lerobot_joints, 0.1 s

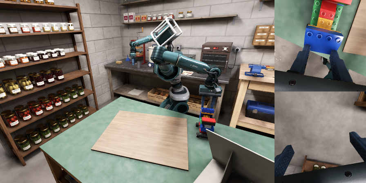R joints -21 131 27 110 -54 78 -146, 397 -312 216, 0 0 -100, 0 100 0, 110. L joints 151 54 43 111 64 72 -97, -161 529 153, 1 2 -100, 98 -19 1, 40. Torso joints 361. Base. Camera 136 1304 597, 13 -90 -41, -99 -13 -5
{"right_j1.pos": -20.7, "right_j2.pos": 130.5, "right_j3.pos": 27.2, "right_j4.pos": 110.2, "right_j5.pos": -54.2, "right_j6.pos": 78.4, "right_j7.pos": -146.5, "right_grip.pos": 100, "left_j1.pos": 151.1, "left_j2.pos": 53.8, "left_j3.pos": 43.2, "left_j4.pos": 111.5, "left_j5.pos": 63.6, "left_j6.pos": 72.4, "left_j7.pos": -96.5, "left_grip.pos": 36, "t1.pos": 361.0, "forward.pos": 0.0, "left.pos": 0.0, "turn_left.pos": 0.0}

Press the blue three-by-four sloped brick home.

{"right_j1.pos": -20.3, "right_j2.pos": 131.1, "right_j3.pos": 27.6, "right_j4.pos": 110.4, "right_j5.pos": -53.7, "right_j6.pos": 78.7, "right_j7.pos": -145.9, "right_grip.pos": 100, "left_j1.pos": 152.0, "left_j2.pos": 56.2, "left_j3.pos": 45.8, "left_j4.pos": 111.2, "left_j5.pos": 64.3, "left_j6.pos": 70.6, "left_j7.pos": -95.8, "left_grip.pos": 36, "t1.pos": 359.3, "forward.pos": 0.0, "left.pos": 0.0, "turn_left.pos": 0.0}
